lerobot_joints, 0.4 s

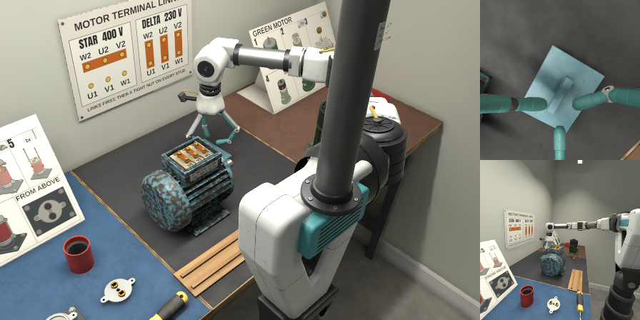R joints 82 51 -84 82 -97 86 -66, 589 -273 46, 0 0 -100, 11 -99 0, 36, tips 0 -24 167, 21 12 167, -21 12 168. Torso joints 332. Base. Camera -266 443 947, 54 -54 -65, -67 -74 5
{"j1.pos": 81.5, "j2.pos": 50.6, "j3.pos": -84.0, "j4.pos": 81.7, "j5.pos": -97.1, "j6.pos": 86.3, "j7.pos": -65.6, "grip.pos": 21, "thumb_x.pos": 0.0, "thumb_y.pos": -24.4, "thumb_z.pos": 167.0, "index_x.pos": 20.7, "index_y.pos": 12.0, "index_z.pos": 167.2, "middle_x.pos": -21.5, "middle_y.pos": 12.3, "middle_z.pos": 167.6, "t1.pos": 332.0, "forward.pos": 0.0, "left.pos": 0.0, "turn_left.pos": 0.0}

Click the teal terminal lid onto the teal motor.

{"j1.pos": 79.2, "j2.pos": 50.3, "j3.pos": -84.5, "j4.pos": 81.0, "j5.pos": -98.3, "j6.pos": 83.6, "j7.pos": -65.7, "grip.pos": 21, "thumb_x.pos": 0.0, "thumb_y.pos": -24.4, "thumb_z.pos": 166.9, "index_x.pos": 20.7, "index_y.pos": 12.1, "index_z.pos": 167.2, "middle_x.pos": -21.6, "middle_y.pos": 12.2, "middle_z.pos": 167.5, "t1.pos": 332.0, "forward.pos": 0.0, "left.pos": -0.1, "turn_left.pos": 0.0}
